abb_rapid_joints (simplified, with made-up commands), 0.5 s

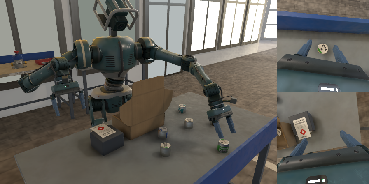R joints 18 65 -2 127 71 -98 21, 406 -342 199, 36 8 -93, 25 -97 1, 110. L joints 82 28 -96 48 72 -48 34, 729 288 94, 56 6 -83, 9 -100 -1, 72. Torso joints 399. Base. Camera 1292 -418 596, -85 39 -35, 42 91 0
T_ROB_R: MoveAbsJ [18.1,65.4,-2.1,126.5,71.0,-97.6,20.9], v10, fine, tool0;
T_ROB_R: g_MoveTo 110.0;
T_ROB_L: MoveAbsJ [81.6,28.0,-96.3,47.5,72.2,-47.7,33.7], v10, fine, tool0;
T_ROB_L: g_MoveTo 71.6;
Set_torso [399.3];
Set_base [0.0,0.0,0.0];

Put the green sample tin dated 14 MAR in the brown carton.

T_ROB_R: MoveAbsJ [18.1,65.3,-2.1,126.5,71.0,-97.6,20.9], v10, fine, tool0;
T_ROB_L: MoveAbsJ [80.6,26.2,-96.1,45.2,71.8,-46.4,33.8], v30, fine, tool0;
Set_base [-0.1,-0.2,0.0];
